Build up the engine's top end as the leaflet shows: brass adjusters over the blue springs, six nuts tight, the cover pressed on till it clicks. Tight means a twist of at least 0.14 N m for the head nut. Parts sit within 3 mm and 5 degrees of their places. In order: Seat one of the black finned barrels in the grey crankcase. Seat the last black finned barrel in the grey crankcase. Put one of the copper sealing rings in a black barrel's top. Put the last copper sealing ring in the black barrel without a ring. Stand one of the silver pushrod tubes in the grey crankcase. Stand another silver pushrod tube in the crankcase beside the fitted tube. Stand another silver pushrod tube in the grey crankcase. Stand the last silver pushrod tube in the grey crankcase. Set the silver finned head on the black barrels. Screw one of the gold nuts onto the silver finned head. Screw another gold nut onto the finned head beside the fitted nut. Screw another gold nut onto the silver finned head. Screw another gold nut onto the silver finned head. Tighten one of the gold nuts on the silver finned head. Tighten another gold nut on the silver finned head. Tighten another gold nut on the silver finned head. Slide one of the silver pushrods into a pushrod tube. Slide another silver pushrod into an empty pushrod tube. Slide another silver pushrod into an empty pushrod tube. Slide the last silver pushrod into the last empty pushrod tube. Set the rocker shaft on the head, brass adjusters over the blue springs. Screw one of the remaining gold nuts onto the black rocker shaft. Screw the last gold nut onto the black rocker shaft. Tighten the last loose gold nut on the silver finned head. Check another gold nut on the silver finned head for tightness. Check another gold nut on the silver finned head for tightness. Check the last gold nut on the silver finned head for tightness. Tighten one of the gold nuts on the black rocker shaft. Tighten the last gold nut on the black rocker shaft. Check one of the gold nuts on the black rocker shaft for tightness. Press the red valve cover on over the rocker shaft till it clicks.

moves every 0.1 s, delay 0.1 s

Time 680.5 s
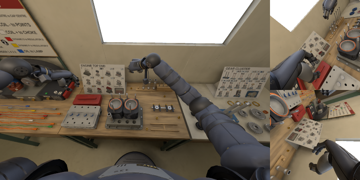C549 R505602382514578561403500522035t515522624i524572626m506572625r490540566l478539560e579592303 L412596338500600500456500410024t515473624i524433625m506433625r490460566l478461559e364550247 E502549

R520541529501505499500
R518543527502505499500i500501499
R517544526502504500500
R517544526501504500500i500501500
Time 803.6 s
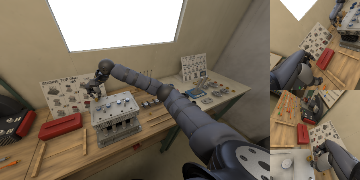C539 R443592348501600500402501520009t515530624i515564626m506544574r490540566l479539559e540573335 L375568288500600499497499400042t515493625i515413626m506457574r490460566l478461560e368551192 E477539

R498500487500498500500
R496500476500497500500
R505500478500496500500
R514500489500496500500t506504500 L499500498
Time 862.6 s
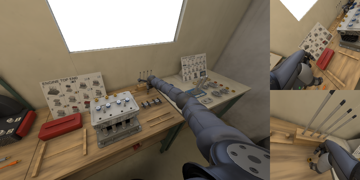C539 R535644428500600500517500599017t515524624i515569625m506543574r490541566l479540559e567584331 L375568288500600499497499400042t515493625i515413626m506457574r490460566l478461560e368551192 E477539

R500514499500510499500
R501514499
R500512499500502500500
R501507500
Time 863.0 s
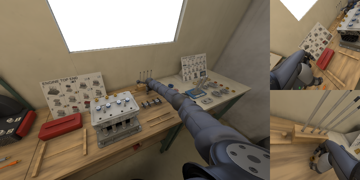C539 R535650427500600500528500596017t515524624i515569625m506543574r490541566l479540559e562586331 L375568288500600499497499400042t515493625i515413626m506457574r490460566l478461560e368551192 E477539

hold
hold
Rt500504500i500496500
Rt500505500i500495500
Rt500505500i500495500
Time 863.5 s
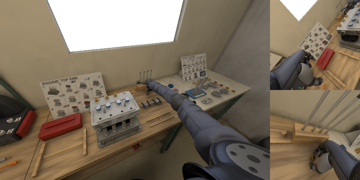C539 R535651427500600500529500596016t515525624i515569625m506543574r490541566l479540559e561587331 L375568288500600499497499400042t515493625i515413626m506457574r490460566l478461560e368551192 E477539

Rt500504500i500495500
Rt500504500i500495500
Rt500504500i501495500
Rt500504500i501494500
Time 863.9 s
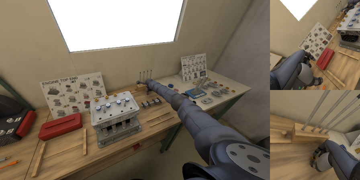C539 R535651427500600500529500596007t515531624i515562626m506543574r490541566l479540559e561587331 L375568288500600499497499400042t515493625i515413626m506457574r490460566l478461560e368551192 E477539

Rt500502499i500497499
Rt500506498i500493497m500500498r500500499l500500499
Rt501511496i502490496m500500497r500500497l500500497
Rt501512496i502490496m500500497
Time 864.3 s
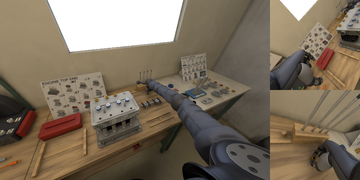C539 R535651427500600500529500596005t515531624i516560625m506543574r490541565l479540559e561587331 L375568288500600499497499400042t515493625i515413626m506457574r490460566l478461560e368551192 E477539

Rm500500497r500500497l501500498
Rt501511497i501489497m500500497r500500497l501501498
Rm500500497l501501498
Rm500500497r500500497l500500498
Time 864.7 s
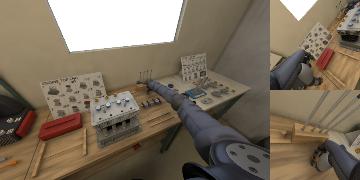C539 R535651427500600500529500596004t515533624i516560625m506544570r490541562l479540556e561587331 L375568288500600499497499400042t515493625i515413626m506457574r490460566l478461560e368551192 E477539

R500498500m500500497l500500498
R499488500m500500497r500501497l500500498
R499476499500498500500e514490502
R495470493500492500500m500501497l500501498e525489500
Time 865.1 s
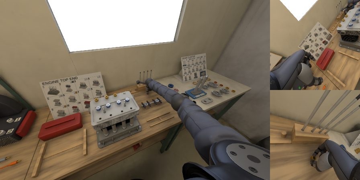C539 R535649427500600500529500596004t515532624i516559626m507544566r490541558l479540553e561586331 L375568288500600499497499400042t515493625i515413626m506457574r490460566l478461560e368551192 E477539

R491469486500486500500r500501499
R488470483500482500500
R487471483500481501500
R486471483499481501500r499501499
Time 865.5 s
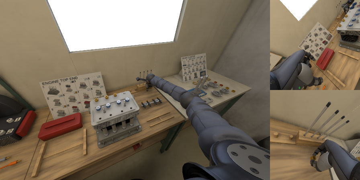C539 R532638423501600501515499599005t515532624i516559626m507545563r490542557l478541551e573582330 L375567288500600499497499400042t515493625i515413626m506457574r490460566l478461560e368551192 E477539

R486471483499481500500
R487472483500481500500
R487473483500481500500
R487475483499481501500
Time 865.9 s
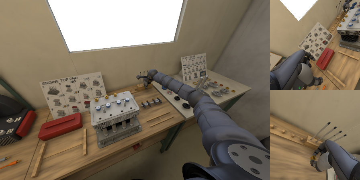C539 R525624415501600501483499599005t515532624i516559626m507545563r490543556l478542551e581579329 L375568288500600499497499400042t515493625i515413626m506457574r490460566l478461560e368551192 E477539

R486477482499481501500
R486479482499481500500
R486480482500481500500e505492500
R486481482500481500500e505491500
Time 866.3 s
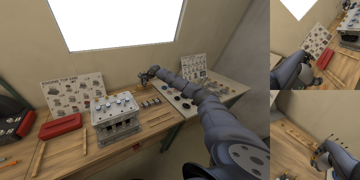C539 R519614407500600500456500590005t515532624i516559626m507545563r490543556l478542551e585576328 L375567288500600499497499400042t515493625i515413626m506457574r490460566l478461560e368551192 E477539

R486483482499481500500
R486484482499481501500
R485486481500481501500
R486487481500481500500
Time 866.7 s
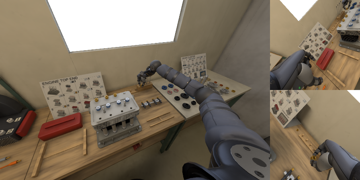C539 R514607401500600500435500576005t515532624i516559626m507545563r490543556l478542551e587573328 L375568288500600499497499400042t515493625i515413626m506457574r490460566l478461560e368551192 E477539

R486487481499481500500
R485487481499481500500
R485487481500481500500
R485488481500482500500
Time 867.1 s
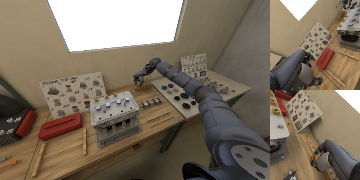C539 R508602392500600500416500554005t515532624i516559626m507545563r490543556l478542551e585572329 L375568288500600499497499400042t515493625i515413626m506457574r490460566l478461560e368551192 E477539

R486488481499482500500
R485488481499481500500
R485487482500481500500
R485488482500481500500
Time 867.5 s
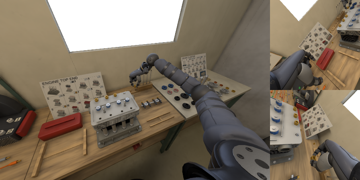C539 R500596383500600500403500525005t515532624i516559626m507545563r490543556l478542551e582571331 L375568288500600499497499400042t515493625i515413626m506457574r490460566l478461560e368551192 E477539

R486488481499481500500
R486488481499481500500
R486487481500482500500e487493505
R485488481500482500500
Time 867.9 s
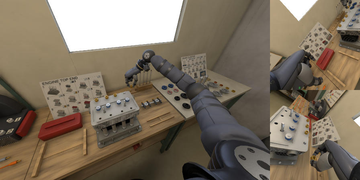C539 R494590375500600500400500497005t515532624i516559626m507545563r490543556l478542551e576570333 L375568288500600499497499400042t515493625i515413626m506457574r490460566l478461560e368551192 E477539

R485488481500481500500
R485488481499481500500
R486489482499482500500
R489496485500485500500t503511497i502489496
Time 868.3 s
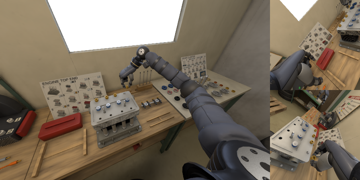C539 R488585366500600500405500469005t515532624i516559626m507545563r490543556l478542551e568567335 L375568288500600499497499400042t515493625i515413626m506457574r490460566l478461560e368551192 E477539

R492503489500490500500
R496504495499495500500
hold
hold
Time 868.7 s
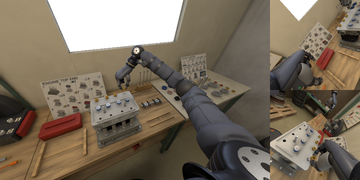C539 R484585362500600500411500454005t517532624i516559625m507545563r490543556l478542551e564567336 L375568288500600499497499400042t515493625i515413626m506457574r490460566l478461560e368551192 E477539

Rt500511497
hold
hold
hold
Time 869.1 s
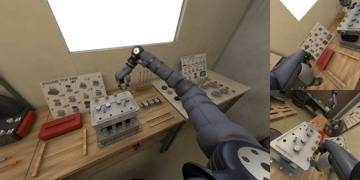C539 R484585362500600499411500454005t516532624i516559625m507545563r490543556l478542551e563567336 L375568288500600499497499400042t515493625i515413626m506457574r490460566l478461560e368551192 E477539

R501507498
R501512497
R501512498
R500509499
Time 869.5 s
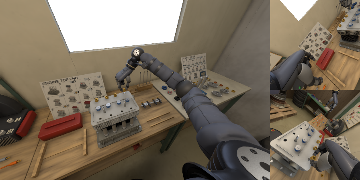C539 R484588361500600499411500454005t516532624i516559625m507545563r490543556l478542551e564569336 L375568288500600499497499400042t515493625i515413626m506457574r490460566l478461560e368551192 E477539

R500508500
R500507500501503500500
R500504500501521500500
R500501500500541500500e531500493
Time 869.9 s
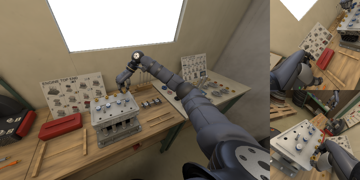C539 R484591361500600500410500455005t516532624i516559625m507545563r490543556l478542551e566571335 L375568288500600499497499400042t515493625i515413626m506457574r490460566l478461560e368551192 E477539

R501501501500550500500
R501501501500552500500
R500501501500552500500
R500501501500552500500
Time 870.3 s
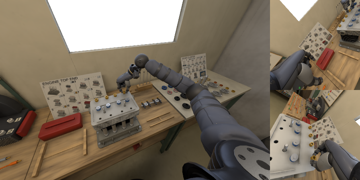C539 R484592361501600500402501521004t515533624i516559625m507545563r490543556l478542551e577571333 L375568289500600499497499400042t515493625i515413626m506457574r490460566l478461560e368551192 E477539

R500501501500552500500
R500501501501548499500t502508498i501492498
R500500501501530499500t500503499i500497499
R500500500500511500500t500499500i500501500
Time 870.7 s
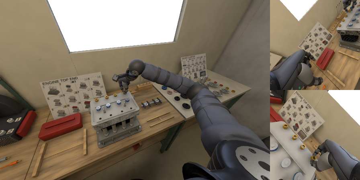C539 R484592362501600499442501582005t515532624i516559625m507545563r490543556l478542551e574569334 L375568289500600499497499400042t515493625i515413626m506457574r490460566l478461560e368551192 E477539

R500501500500502500500t500498500i500502500
Ri500502500
hold
Ri500501500
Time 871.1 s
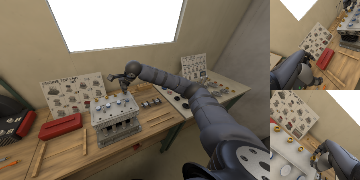C539 R484592362500600500451500587008t515530624i516561625m507545563r490543556l478542551e573569334 L375568288500600499497499400042t515493625i515413626m506457574r490460566l478461560e368551192 E477539

hold
hold
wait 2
R501500500
R502500501500500501500
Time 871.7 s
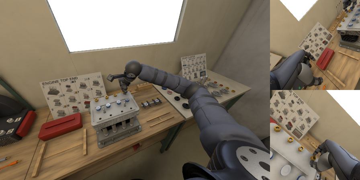C539 R484592362501600500451501587009t515530624i516562625m507545563r490543556l478542551e573569334 L375568288500600499497499400042t515493625i515413626m506457574r490460566l478461560e368551192 E477539

R504500507500498501500i500501500m500500501r500500501
R504500512500497500500m500500502r500499502l500499501
R493500504500496500500t500501500
R482500491500496500500t500504499m500500502l500500501
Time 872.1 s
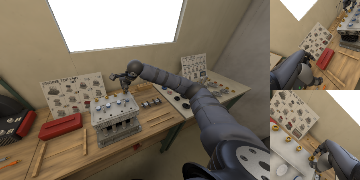C539 R485592364500600500449500586012t515527625i516563625m507545564r490542557l478541551e574569334 L375568289500600499497499400042t515493625i515413626m506457574r490460566l478461560e368551192 E477539

R488500482500496500500t503505499m500499501l501500501
R502500481500496500500t505508499
R516500495500496500500m500500501r500500501l500500501
R523500510500496501500t501500500i499500500m500500502r500500502l500499502
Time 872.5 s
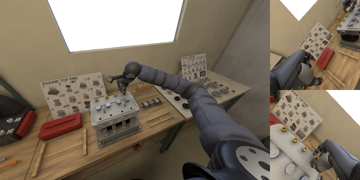C539 R483592359501600500444501583008t515530624i516563625m507544565r490542558l478541552e574570334 L375568288500600499497499400042t515493625i515413626m506457574r490460566l478461560e368551192 E477539

R513500520500497500500t500498501m500500506e512496497
R497501518500496500500m500500502r500500502
R481500503500496500500m500500502r500500502l500500502
R477500487500496500500m500500502
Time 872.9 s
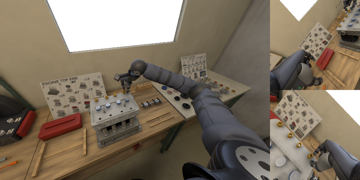C539 R486592364500600500439500579009t515530625i515564626m507544570r490542560l478540554e576569333 L375568288500600499497499400042t515493625i515413626m506457574r490460566l478461560e367551192 E477539

R490499479500496500500m500499503r500500502
R505499481500496500500t507506499m499500502r500500502l501500502
R518500498500496500500m499500502r500500502
R521500514500496501500t500501500r500500502 L501499500
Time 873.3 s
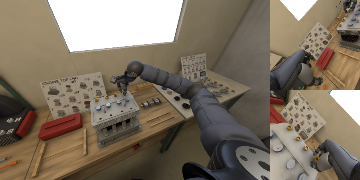C539 R483592358500600500434500575009t515529625i515564625m507543572r490542563l478540557e576569333 L375568289500600499497499400042t515493625i515413626m506457574r490460566l478461560e368551192 E477539

R510501522500497500500m500500502l500500502
R495501517500497500500t499499500r500499501 L502499501
R482500501500496500500
R479500485500496500500r500499501
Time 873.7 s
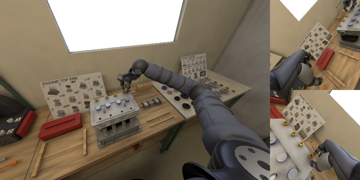C539 R486592364500600500430500572009t515530625i515564626m506543574r490541565l478540559e577570332 L375568288500600499497499400042t515493625i515413626m506457574r490460566l478461560e367551192 E477539

R492499479500496500500
R508499483500496500500t507506500i500501500
R519500500500496500500 L500500499
R519501515500496500500t501501500
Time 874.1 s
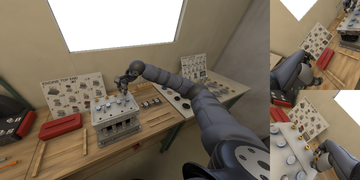C539 R483592358500600500426500567010t515528625i515564625m506543574r490540566l478540559e577570333 L375568289500600499497499400042t515493625i515413626m506457574r490460566l478461560e368551192 E477539

R507501522500497500500t499500500i499498500
R492501517500497500500i500494499e491497504 L501500501
R482500499500496500500
R482499482500496500500i500499500
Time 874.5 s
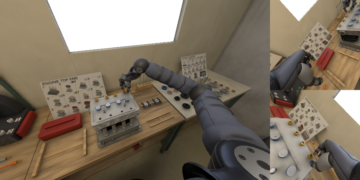C539 R485592365500600500422500563009t515530625i515565626m506543574r490540566l478540559e578570332 L375568288500600499497499400042t515493625i515413626m506457574r490460566l478461560e367551192 E477539

R495499478500496500500
R509499483500496500500t507506499
R518500502500496500500t503503499
R517500518500496500500t501501500
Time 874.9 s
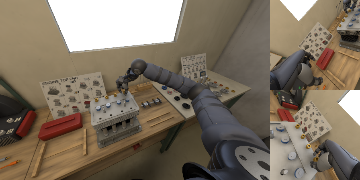C539 R484592358500600500418500558010t515529625i515564626m506543574r490540566l478540559e579570332 L375568288500600499497499400042t515493625i515413626m506457574r490460566l478461560e368551192 E477539

R505501523500497500500t499499500
R491501516499497500500i500495498
R483500497500496500500
R484500481500496500500
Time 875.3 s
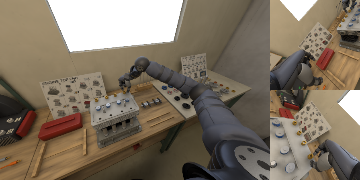C539 R485592365500600499415500553009t515529624i515564626m506543574r490540566l478540559e578570332 L375568288500600499497499400042t515493625i515413626m506457574r490460566l478461560e367551192 E477539

R497500477500496500500i500501500
R511500484500496500500t506506500
R518500504500496500500
R514500520500496500500t501501500
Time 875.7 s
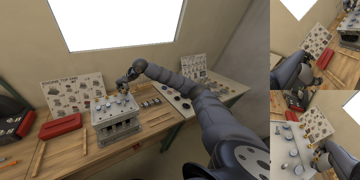C539 R484592358501600500412501548010t515529624i516564625m506543574r490540566l478540559e580570332 L375568288500600499497499400042t515493625i515413626m506457574r490460566l478461560e368551192 E477539

R502500523500497500500i499499500
R489501515500497500500i499495500
R483500495500496500500
R487499479500496500500i500499500e495498502
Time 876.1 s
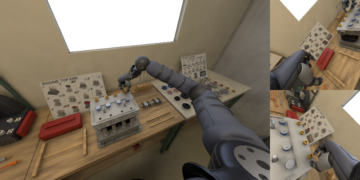C539 R484592365500600499410500543009t515530624i515565625m506543574r490540566l478540559e578570332 L375568288500600499497499400042t515493625i515413626m506457574r490460566l478461560e368551192 E477539

R500499477500496500500
R513499485500496500500
R517500506500496500500
R512501522500496501500
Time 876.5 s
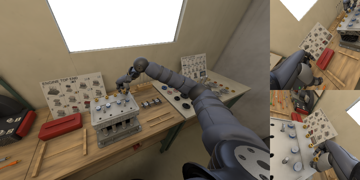C539 R484592358501600500407501537010t515529625i515564625m506543574r490540566l478540559e580570332 L375568288500600499497499400042t515493625i515413626m506457574r490460566l478461560e368551192 E477539

R499501524500497500500
R488501513500497500500i500495499
R484500492500496500500
R489499477500496500500
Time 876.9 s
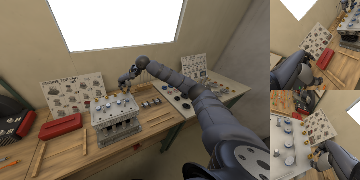C539 R484592365500600499405500532009t515529624i515564626m506543574r490540566l478540559e577570332 L375568288500600499497499400042t515493625i515413626m506457574r490460566l478461560e368551192 E477539

R502499477500496500500
R514499488500496500500t505505499
R516500509500496500500
R509501523500496500500t500501500
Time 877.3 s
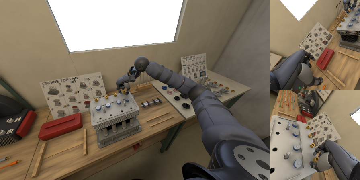C539 R485592358500600500403500526009t515529624i515564625m506543574r490540566l478540559e580571332 L375568288500600499497499400042t515493625i515413626m506457574r490460566l478461560e368551192 E477539

R496501523500497500500
R487501513500497500500t499500500
R488500504
R495499500
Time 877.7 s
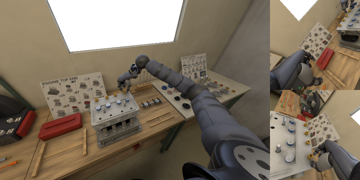C539 R484592365500600500402500520009t515530624i515564625m506543574r490540566l478540559e576571332 L375568288500600499497499400042t515493625i515413626m506457574r490460566l478461560e368551192 E477539

hold
hold
hold
hold
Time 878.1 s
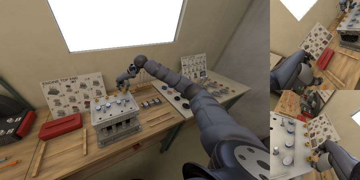C539 R482592365500600500402500520009t514530624i515564625m506543574r490540566l478540559e575571333 L375568288500600499497499400042t515493625i515413626m506457574r490460566l478461560e368551192 E477539

R497500486500498500500
R497500475500497500500
R506500478500496500500t504501500e513499496
R515499489500496500500t507505500
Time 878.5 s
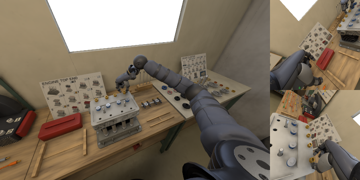C539 R482592360500600500402500518013t509525624i515564625m506543574r490540566l478540559e576571332 L375568288500600499497499400042t515493625i515413626m506457574r490460566l478461560e368551192 E477539

R514499509500496500500
R506500524499496500500t500501500
R495501523499496500500i499499500
R485501510500496500500i499495499
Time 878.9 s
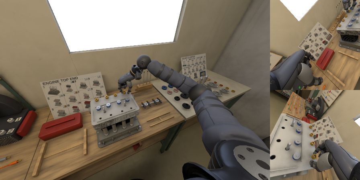C539 R486592363500600500401500512011t516530624i515568626m506543574r490540566l478540559e579571333 L375568289500600500497500400042t515493625i515413626m506457574r490460566l478461560e368551193 E477539

R486500489501496500500i500498500
R495499475501496500500
R508499478500496500500i500501500
R516499491499496500500t506505500
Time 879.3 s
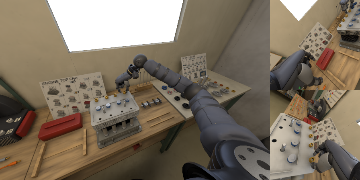C539 R482592360500600500400500506013t510525625i515564626m506543574r490540566l478540559e575571333 L375568288500600499497499400042t515493625i515413626m506457574r490460566l478461560e368551192 E477539

R513500512499497500500
R504501525499496500500t501500500
R491501521500496499500i500498500
R484501507500497500500i500494499
